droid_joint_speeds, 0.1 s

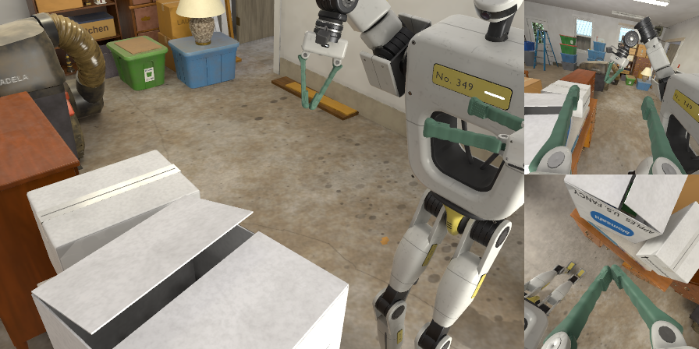R joints 160 33 -112 121 -69 29 129, 440 -195 1411, 33 8 -94, 72 -66 20, 0. L joints 65 49 -10 119 -59 36 -92, 417 160 1513, 3 -100 -7, -100 -3 0, 124. Torso joints 581. Camera 1125 550 1885, -49 -67 -56, -81 59 0

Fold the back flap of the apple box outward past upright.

[-0.18, 0.12, -0.06, 0.22, 0.17, -0.51, -0.54, 1.00, -0.01, 0.01, 0.01, 0.00, 0.00, 0.01, 0.00, 0.00, 0.000]
